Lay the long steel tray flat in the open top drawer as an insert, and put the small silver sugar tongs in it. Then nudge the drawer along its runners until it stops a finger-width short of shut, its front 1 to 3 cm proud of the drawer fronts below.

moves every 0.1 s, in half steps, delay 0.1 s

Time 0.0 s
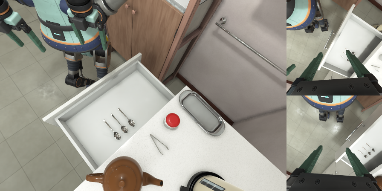C567 R402619347499600500597501477080e339570377 L463609348500600499597500478080e512565398

hold
R500496500 L500496500
R500484500e500484500 L500484500e500484500
R500468500e500466500 L500468500e500466500
R501456502e500456500 L500456500e500456500
R501448502e503454501 L500448500e498454501
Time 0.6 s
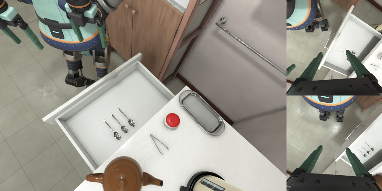C567 R402615346500600500597501477080e339567377 L463605347500600499597500478080e512561398

R500448500e503456501 L500448500e498454501
R500456500e500458500 L500456500e500458500
R500460500e500458500 L500460500e500458500
R500460500e500458500 L500460500e500460500
R500460500e500460500 L500460500e500460500
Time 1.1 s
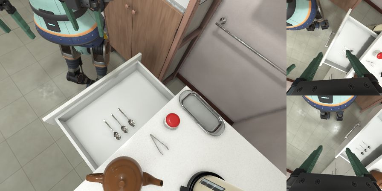C567 R402601347500600500597501477080e339555378 L463591347500600499597500478080e512549398

R500460500e500460500 L500460500e500460500
R500468500e499462498 L500468500e502462499
R499480498e497470497 L500480500e504470498
R499492498 L500492500
hold
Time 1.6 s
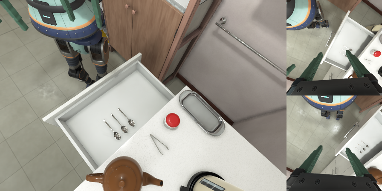C567 R402592346499600500597501477080e339544377 L463583348500600499597500478080e512539398

hold
hold
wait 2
L503498497498498501500
L509498492496496502500
L520496485494492502500e507504510
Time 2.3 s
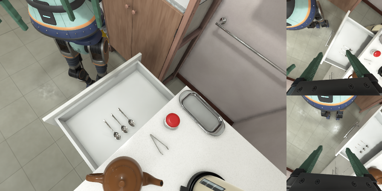C567 R402593346499600500597501477080e339544377 L463583347500600499598500478080e512539398

L528494479493488503500e509506516
L537492474489484505500e514512518
L546492470487480505500e518516521
L557492465485476506500e519518524
L567492463483474507500e522524526
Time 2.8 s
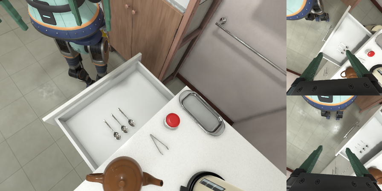C567 R402593346500600500597501477080e339544377 L472581341496599490600503491080e516541402

L578494463481472506500e522528527
L590496462481470506500e525532528
L598502465482468508500e527538528
L605510466483466507500e526540526
L609518471485466506500e523542523
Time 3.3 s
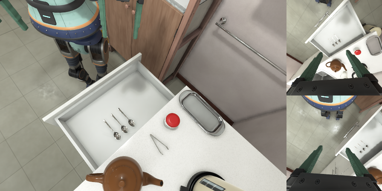C567 R402592346500600500597500477080e339544377 L495580331494596472598511517080e523550409

L615528473485464506500e524548520
L616538477487466505500e524552516
L611546481491468504500e522552510
L609556484493468503500e519554505
L604564484494470501500e517554504
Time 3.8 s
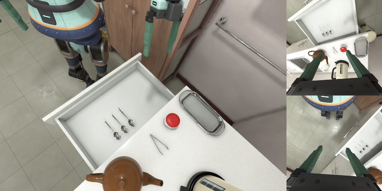C567 R402592347500600500597501477080e339544377 L526589325499591459587521545080e529564414

L596570485497472499500e515552494
L590576486499474498500e513552490
L579578486500478496500e511548485
L570576486504482494500e507544482
L559570486503484492500e506538478
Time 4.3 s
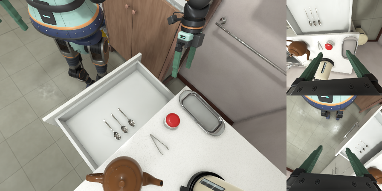C567 R402592346500600500597501477080e339544377 L552609321509590458573523565080e533578412

L553568486504486490500e505536476
L547562487504488490500e503532477
L541552485504492490500e502526475
L537546484505494487500e501522476
L531538485505494487500e501516478
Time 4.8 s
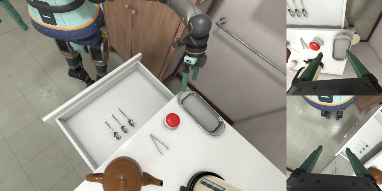C567 R402593346500600500597501477080e339544377 L566626317520591463566515574080e534588406

Re499500498 L527530486503496488500e498516479
L524524490503498488500e496512480
L521520489504498490500e497506484
L518514490502498490500e496504486
L512508493503498492500e497504488
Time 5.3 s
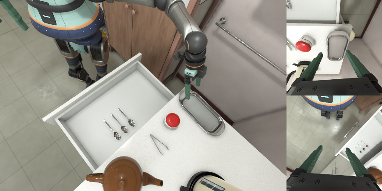C567 R402593347499600500597501477080e339544377 L573635314532589468564504576080e534591400

L509506496502498495500e497504493
L508504499501500497500
L504502498499500498500
hold
hold
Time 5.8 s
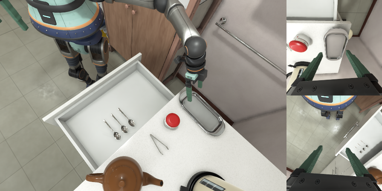C567 R402592346499600500597501477080e339544377 L576637313536588470564500577080e533592398

L500502500500500500460
L499516498500500500460
L499534494500502500460
L499544494500502500460
L499546494500502500460
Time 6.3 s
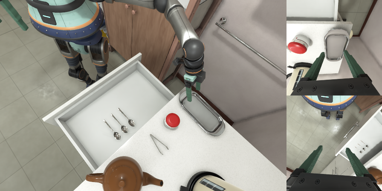C567 R402592347499600500597501477080e339544377 L575640312536588470564500577060e534592398

L497546493500502500460
L497546493501500502460
L499540494500500500466
L500536496
L499532498
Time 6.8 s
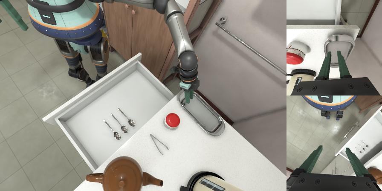C567 R402593346500600500597501477080e339544377 L575651310536588470564500576020e533591396

L500528500
L501526502
L498522501
L496514502
L493508503501502502500
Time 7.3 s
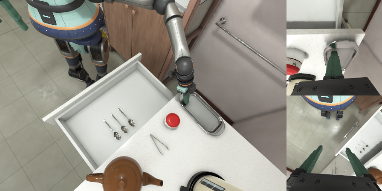C567 R402592346499600500597501477080e339544377 L575660310536588469565500576000e533591394

L479502507
L465500510500502500500
L460500513500504500500e501508528
L458500514500504500500
L458500514500504500500
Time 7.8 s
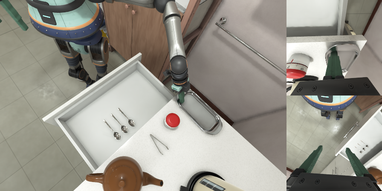C567 R402593346499600500597501477080e339544377 L569661312535588469566500575000e534592398

L459502515500504500500
L460500513500504500500
L460500513501504502500
L460500513501504502500
L458500514500504500500
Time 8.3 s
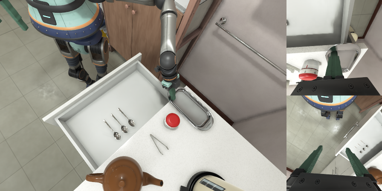C567 R402592347499600500597501477080e339544377 L558661315535588468569500573000e534592404

L458500514500504500500
L460502513500504500500
L463502511501504502500
L467500510501504502500e499504509
L481500506500504500500e499508509
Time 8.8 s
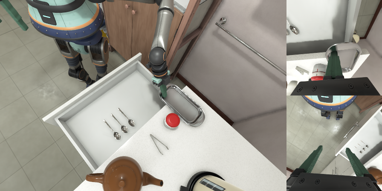C567 R402592346499600500597501477080e339544377 L546661319533588466572500570000e534592408

L493500503
hold
hold
L503480501
L503454503
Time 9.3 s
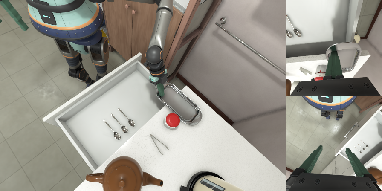C567 R402593346499600500597501477080e339544377 L544661320532588466573500568000e534593409

L506428504502500499500
L505416502505498496526
L496434491520498485500
L485462480536498472500
L477498471545496463500
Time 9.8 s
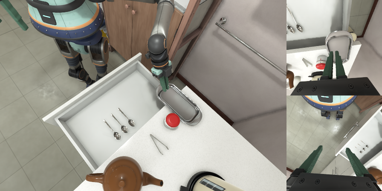C567 R402592347499600500597501477080e339544377 L544644320536589472572492569011e534592407

L473522468549496462500
L471532467550496459500
L473532468548498460500e434510365
L479534470544498466500e427512385
L487534475538498471500
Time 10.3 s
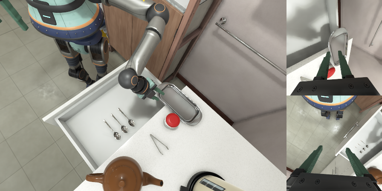C567 R402593346499600500597501477080e339544377 L537648312566574512558440555026e523591370

L502534490523500482500
L516530502
L516516506
R501500502 L506506504498500501500
hold
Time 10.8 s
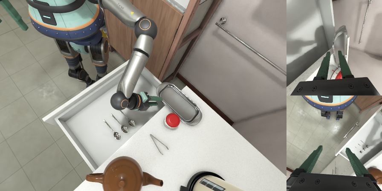C567 R402592346499600500597501477080e339545377 L538656309575561525548423542026e514595357

L499500498
L502500499500498500496
L508510508500492500500
L513520514500484500500
L517522515500488500500
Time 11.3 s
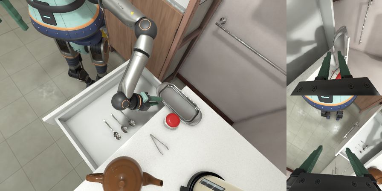C567 R402592347499600500597501477080e339545377 L538656309575561526548423543022e514596357

L519518509500496500500
L522516510500498500500
L518514507
L510510504
hold
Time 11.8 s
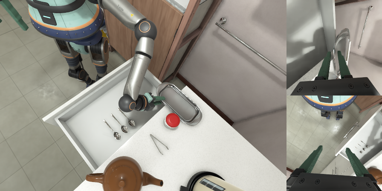C567 R402592347499600500597501477080e339545377 L544662313573561532544423546022e514597358

hold
L500498500500500500478
hold
L500500500
hold
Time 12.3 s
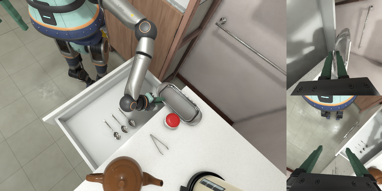C567 R402592347499600500597501477080e339545377 L544662313573561531544423546008e514598358

hold
hold
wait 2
L496486506
L491472515
L478472529
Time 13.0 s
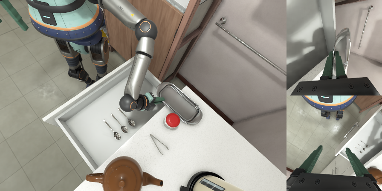C567 R402593346499600500597501477080e339545377 L544661313573561531544423546007e515597359

L462482542
L448492557500502500500
L440496563500502500500
L437498566e511494515
L439500565502500499500e507480506
